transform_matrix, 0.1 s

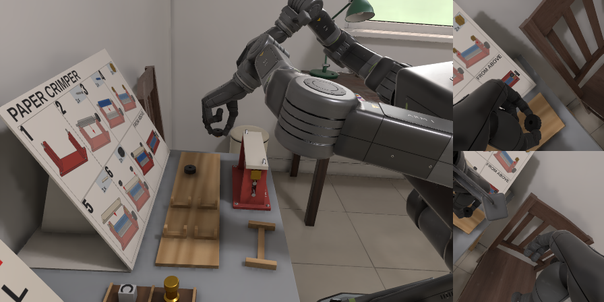R 432 -331 189, 0 0 -100, 100 1 0, 58, tips 15 10 124, 24 83 126, 6 83 125, -10 40 66, -21 39 60. L 535 -162 89, 0 0 -100, -99 13 0, 12, tips 15 -27 124, 15 -64 125, 6 -44 67, -10 -40 59, -21 -40 53. Base. Camera 522 617 423, -2 -89 -45, -100 -1 7
right matrix: -0.008 1.000 0.003 0.432 1.000 0.008 0.005 -0.331 0.004 0.003 -1.000 0.189; gripper: 0.058; thumb: 0.015 0.010 0.124; index: 0.024 0.083 0.126; middle: 0.006 0.083 0.125; ring: -0.010 0.040 0.066; little: -0.021 0.039 0.060
left matrix: -0.126 -0.992 -0.001 0.535 -0.992 0.126 0.000 -0.162 0.000 0.001 -1.000 0.089; gripper: 0.012; thumb: 0.015 -0.027 0.124; index: 0.015 -0.064 0.125; middle: 0.006 -0.044 0.067; ring: -0.010 -0.040 0.059; little: -0.021 -0.040 0.053
base: 0.000 0.000 0.000

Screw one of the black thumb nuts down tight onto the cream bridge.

right matrix: -0.008 1.000 0.002 0.433 1.000 0.008 0.005 -0.331 0.005 0.002 -1.000 0.188; gripper: 0.059; index: 0.024 0.084 0.126; ring: -0.010 0.041 0.065
left matrix: 0.030 -1.000 -0.002 0.517 -1.000 -0.030 0.001 -0.151 -0.001 0.002 -1.000 0.109; gripper: 0.000; thumb: 0.017 -0.041 0.120; index: 0.017 -0.051 0.121; middle: 0.006 -0.044 0.065; ring: -0.010 -0.041 0.057; little: -0.021 -0.040 0.052
